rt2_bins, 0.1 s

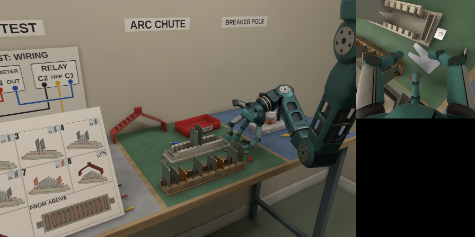R 407 -87 909, 30 40 -87, -51 -70 -50, 62, tips 0 -39 153, 34 20 153, -34 20 152. Base. Camera 41 744 1361, 57 -73 -38, -79 -62 -1

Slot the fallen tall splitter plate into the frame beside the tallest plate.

0 127 128 125 128 128 126 148 128 128 128 128 128 128 128 128 128 128 128 128
